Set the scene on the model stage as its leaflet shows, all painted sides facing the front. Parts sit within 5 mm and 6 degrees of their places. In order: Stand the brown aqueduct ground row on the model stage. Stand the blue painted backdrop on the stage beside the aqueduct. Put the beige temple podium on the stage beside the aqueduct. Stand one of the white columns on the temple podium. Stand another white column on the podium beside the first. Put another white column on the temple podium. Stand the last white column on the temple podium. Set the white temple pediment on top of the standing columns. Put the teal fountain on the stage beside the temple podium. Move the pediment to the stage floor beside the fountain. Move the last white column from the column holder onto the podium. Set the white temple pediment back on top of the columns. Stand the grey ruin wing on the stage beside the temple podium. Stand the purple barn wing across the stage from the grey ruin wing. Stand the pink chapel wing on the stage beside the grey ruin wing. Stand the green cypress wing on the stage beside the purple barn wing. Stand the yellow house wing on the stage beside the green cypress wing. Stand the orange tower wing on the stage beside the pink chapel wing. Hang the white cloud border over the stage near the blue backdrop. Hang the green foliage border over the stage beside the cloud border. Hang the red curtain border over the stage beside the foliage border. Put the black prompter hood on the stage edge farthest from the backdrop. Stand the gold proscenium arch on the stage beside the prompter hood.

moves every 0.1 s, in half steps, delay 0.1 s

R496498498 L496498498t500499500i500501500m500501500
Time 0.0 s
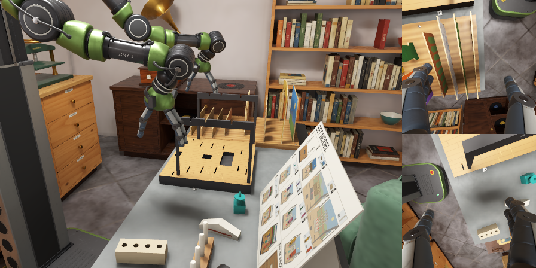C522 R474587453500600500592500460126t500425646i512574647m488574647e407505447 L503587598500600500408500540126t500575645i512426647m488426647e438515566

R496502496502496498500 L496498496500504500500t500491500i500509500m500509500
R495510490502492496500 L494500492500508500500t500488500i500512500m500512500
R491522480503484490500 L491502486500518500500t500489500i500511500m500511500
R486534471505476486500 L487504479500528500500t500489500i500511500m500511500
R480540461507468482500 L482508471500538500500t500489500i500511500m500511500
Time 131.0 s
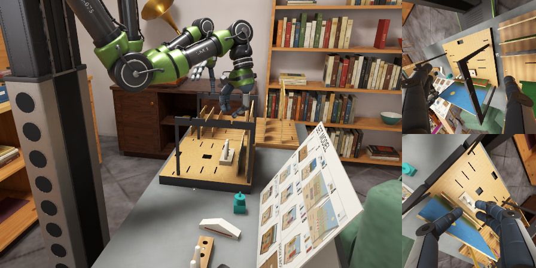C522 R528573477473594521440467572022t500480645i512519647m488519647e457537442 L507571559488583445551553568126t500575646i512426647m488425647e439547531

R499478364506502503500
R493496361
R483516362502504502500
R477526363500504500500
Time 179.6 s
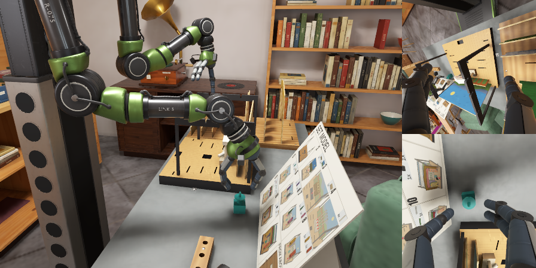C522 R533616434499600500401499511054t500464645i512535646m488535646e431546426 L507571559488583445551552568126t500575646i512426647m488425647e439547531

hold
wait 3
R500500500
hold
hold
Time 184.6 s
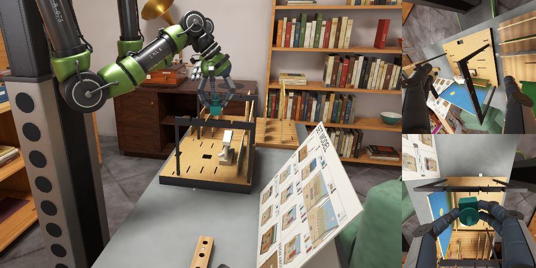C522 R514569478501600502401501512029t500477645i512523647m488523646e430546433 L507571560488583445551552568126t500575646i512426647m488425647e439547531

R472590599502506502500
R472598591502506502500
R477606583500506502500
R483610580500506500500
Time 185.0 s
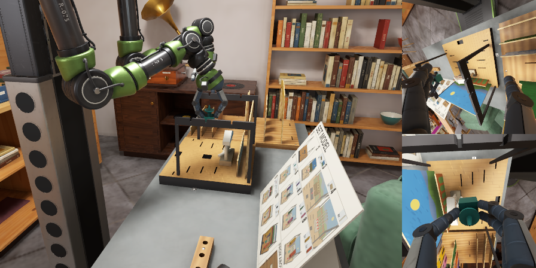C522 R510586494500600501401500516029t500477645i512523647m488523646e432545437 L507571559488583445551552568126t500575646i512426647m488425647e439547531

R491614573500506500500
R496618562500506500500
R499614544
R500604526500502500500
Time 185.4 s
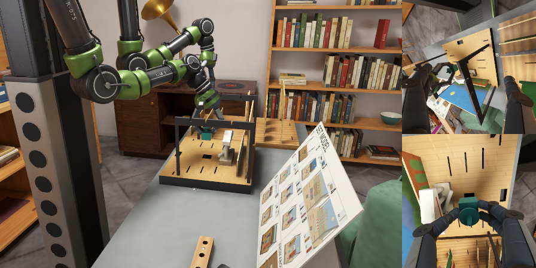C522 R509606506499600500402499520029t500477645i512523647m488523646e436543444 L507571560488583445551552568126t500575646i512426647m488425647e439547531

R498584512
R498562502
R498538500500500498500
R498518498
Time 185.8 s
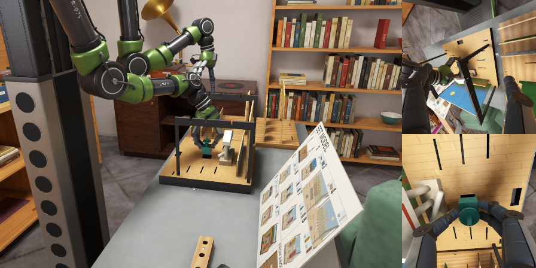C522 R510619507499600500402499520029t500477645i512523647m488523646e438542447 L507571559488583445551552568126t500575646i512426647m488425647e439547531

hold
hold
hold
R498500498500502500500
R498502498500502502500
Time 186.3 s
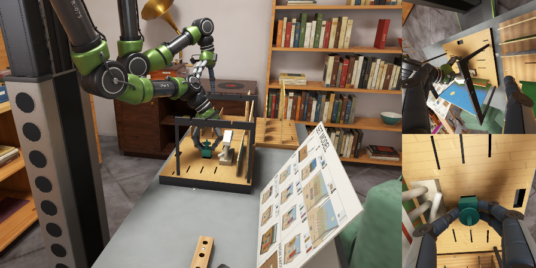C522 R509620507500600500402500520029t500477645i512523647m488523646e438542447 L507571560488583445551553568126t500575646i512426647m488425647e439547531

R500504498499502504500
R500506500499502504500
R500506500
R498506500
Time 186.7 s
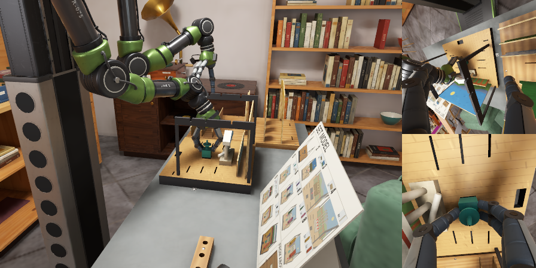C522 R510621507498600500402498521029t500477645i512523647m488523646e439542449 L507571560488583445551553568126t500575646i512426647m488425647e439547531

R498506498
R498506498
R498506498
R498504500
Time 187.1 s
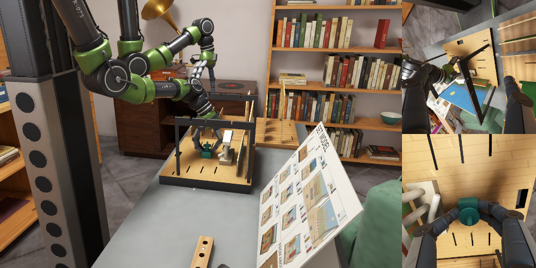C522 R510622507498600500402498521029t500477645i512523647m488523646e440541449 L507571560488583445551553568126t500575646i512426647m488425647e439547531

R498506500
R498508500
R496512497
R496512497
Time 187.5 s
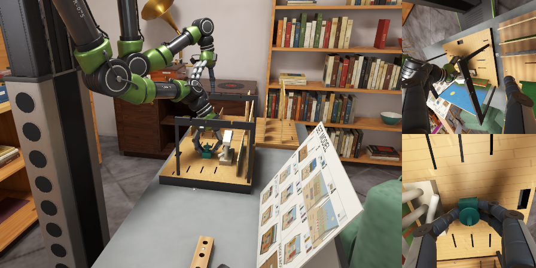C522 R510624508498600500402498521029t500477645i512523647m488523646e440541449 L507571560488583445551553568126t500575646i512426647m488425647e439547531

R496514497
R498512500
R498512500
R498508500
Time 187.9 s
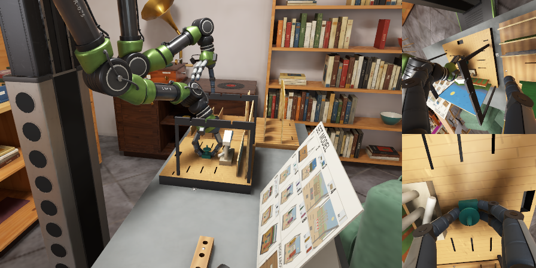C522 R510626507498600500402498521029t500477644i512523647m488523646e440541450 L507571559488583445551553568126t500575646i512426647m488425647e439547531

R498508498t500508498i500491497
R498498498
hold
hold
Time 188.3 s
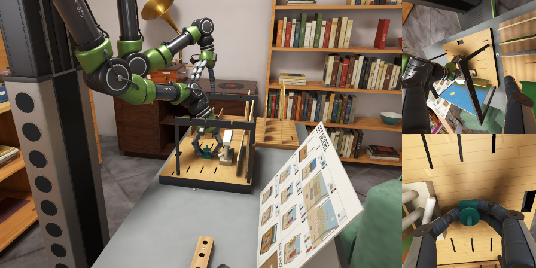C522 R510626507498600500402498521029t500477645i512523646m488523646e440541450 L507571559488583445551553568126t500575646i512426647m488425647e439547531

hold
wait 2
Rt500504499i500496499m500496499
Rt500501500i500500501m500500501
Rt500499500i500502500m500502500
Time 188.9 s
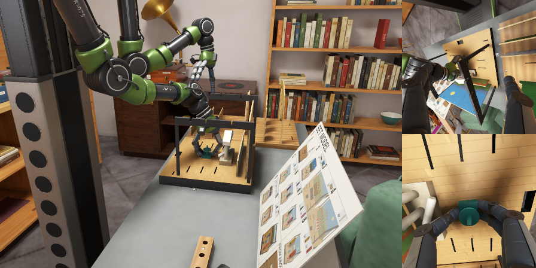C522 R510626507498600500402498521032t500476645i512524647m488524647e440541450 L507571560488583445551553568126t500575646i512426647m488425647e439547531

Rt500497500i500503500m500503500
Rt500496500i500504500m500504500
Rt500491500i500508500m500508500
Rt500487500i500509500m500509500
Rt500487500i500508500
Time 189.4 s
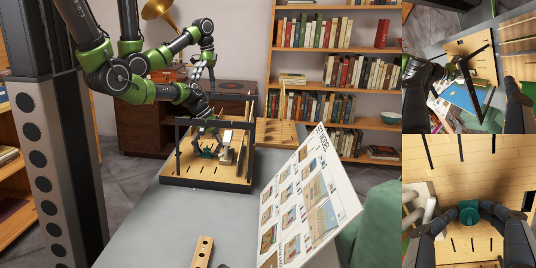C522 R510626507498600500402498521047t500467645i512531647m488531647e440541450 L507571560488583445551553568126t500575646i512426647m488425647e439547531

Rt500490500
Rm500502500
R498492500t500497501
R498478500t500499501
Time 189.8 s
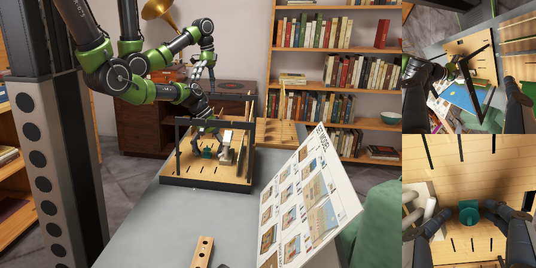C522 R510626507498600500402498521060t500458645i512535647m488535647e440541450 L507571560488583445551553568126t500575646i512426647m488425647e439547531

R498456500t500503501
R498436498t500505500
R496418497t500505500
R497406495502498500500
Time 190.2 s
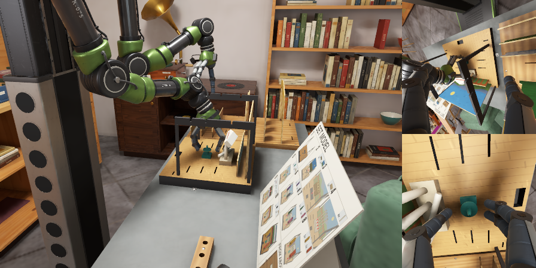C522 R510617507498600500402498521057t500461646i512535647m488535647e438542448 L507571560488583445551553568126t500575646i512426647m488425647e439547531

R499398492504498499500
R506396485507496495500
R527406480505496495500
R552428478
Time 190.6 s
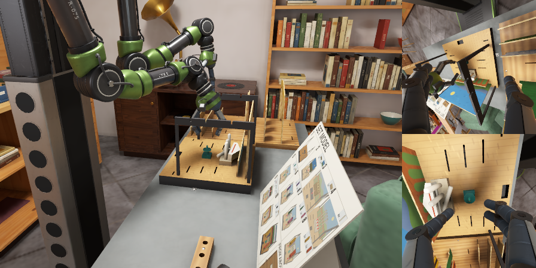C522 R511599506500600503402499519055t500463646i512536647m488535647e436544444 L507571560488583445551553568126t500575646i512426647m488425647e439547531

R573456483498500498500
R581480488496502499500
R572494493496502501500
R553498496496502501500
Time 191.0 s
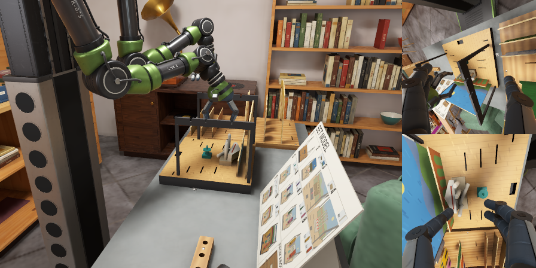C522 R524594503500600501402500520055t500463646i512536647m488535647e443541448 L507572560488583445551553568126t500575646i512426647m488425647e439547531

R533498497
hold
hold
hold
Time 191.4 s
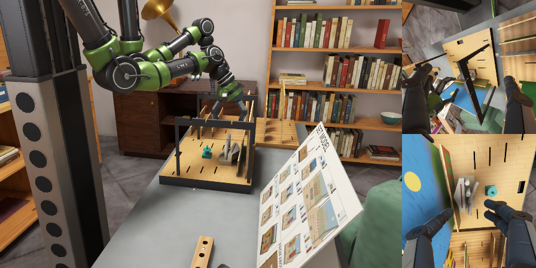C522 R529594503500600500402500520055t500463646i512536647m488535647e447539449 L507571559488583445551552568126t500575646i512426647m488425647e439547531

hold
hold
R496510501500504500500
R493522503500508500500
R491538505500510500500
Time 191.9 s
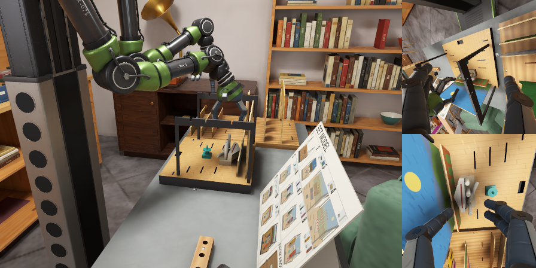C522 R529595503500600500402500521055t500463646i512536647m488535647e447539450 L507571560488583445551553568126t500575646i512426647m488425647e439547531

R493546503
R496544501500504500500
R496534499
R496518497
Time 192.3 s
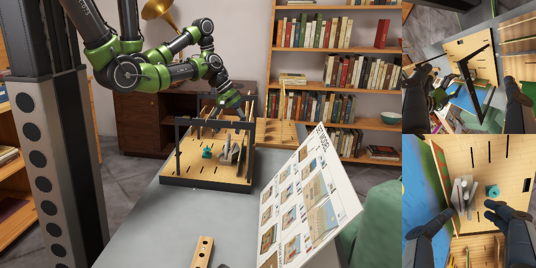C522 R528602504499600500403499525055t500463646i512536647m488535647e447539451 L507571560488583445551553568126t500575646i512426647m488425647e439547531

hold
R498500498
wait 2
Rt500504500i500496500m500496500
Rt500512500i500488500m500488500
